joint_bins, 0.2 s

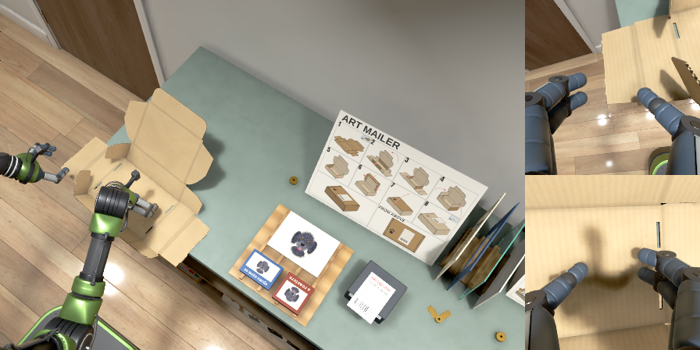R joints -21 11 98 22 -78 106, 584 -31 826, 38 -16 -91, -6 -99 15, 55, tips 0 -36 146, 12 35 146, -12 35 146. L joints 14 -6 123 39 -97 55, 525 242 881, 68 6 -74, -23 -93 -28, 55, tips 0 37 145, 12 -36 147, -12 -36 147. Torso joints 583. Base. Camera 306 -663 2207, 36 26 -90, 58 -82 0

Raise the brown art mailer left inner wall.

128 128 128 128 128 128 133 128 128 128 128 128 128 128 128 128 133 119 127 116 134 93 112 128 128 128 128 128 128 128 128 128 128 128 128 128
